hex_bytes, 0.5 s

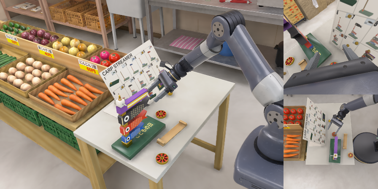R -20 808 1110, -78 60 -19, -28 -6 96, 78. Base. Camera 948, -6 59 81, 100 10 0

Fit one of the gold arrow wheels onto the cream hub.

4047527FC78976E95D4A5800800800
